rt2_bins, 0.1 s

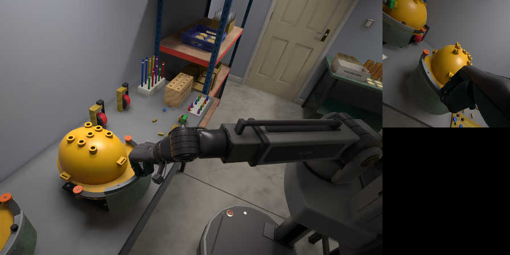R 602 318 222, 3 -5 -100, 100 -8 3, 0, tips 15 41 121, 23 55 121, 6 54 122, -8 29 71, -16 29 62. Base. Camera 395 671 782, 18 -74 -65, -91 -38 18

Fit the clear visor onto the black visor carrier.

0 130 129 126 128 122 128 255 128 128 128 128 128 128 128 128 128 128 128 128 128 128 128 128 128 128
